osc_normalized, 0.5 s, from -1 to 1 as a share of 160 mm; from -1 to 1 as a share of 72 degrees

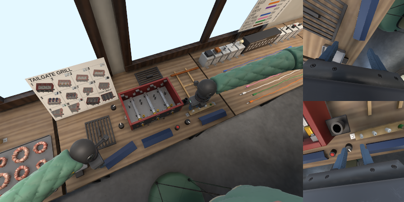R 552 -233 128, 0 0 -100, -1 -100 0, 36. L 502 359 132, 0 0 -100, -98 -21 0, 80. Base. Camera 330 186 905, 41 -23 -88, -41 -91 4

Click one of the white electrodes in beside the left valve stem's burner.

[0.007, -0.156, -0.266, 0.000, 0.000, 0.000, 0.34, 0.004, 0.001, -0.003, 0.000, 0.000, 0.000, -0.45, 0.000, 0.000, -0.001]
